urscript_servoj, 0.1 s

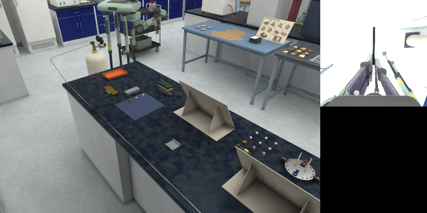R joints -35 108 57 120 56 107 125, 516 -168 208, 0 0 -100, -64 -77 0, 4. Torso joints 610. Base. Camera 1271 -2867 1027, -21 80 -56, 97 26 0
servoj([-0.6161, 1.8833, 0.9870, 2.0918, 0.9846, 1.8758, 2.1750])
rq_move(247)
set_torso([0.610])
set_base([0.000, 0.000, 0.0000])

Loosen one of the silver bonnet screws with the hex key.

servoj([-0.6156, 1.8829, 0.9876, 2.0918, 0.9858, 1.8749, 2.1752])
rq_move(255)
set_base([0.066, 0.007, -0.0823])
